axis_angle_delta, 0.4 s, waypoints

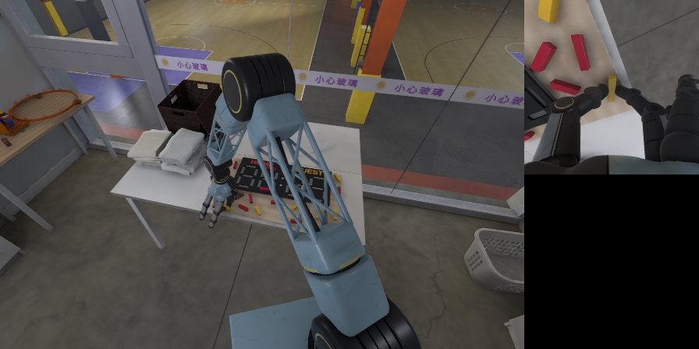R 687 221 34, 0 0 -100, -63 78 0, 10, tips 0 -17 176, 30 114 166, 0 16 178, -30 114 165. Camera 19 188 928, 67 -13 -73, -19 -98 0

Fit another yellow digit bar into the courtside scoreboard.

position: 0.4 -1.8 3.5; rotation: 0.00 -0.02 -1.00 3.2; gripper: 0.0; thumb: 0.0 0.3 -0.1; index: 0.0 -0.3 0.2; middle: 0.0 -0.4 -0.2; ring: 0.0 -0.3 0.2
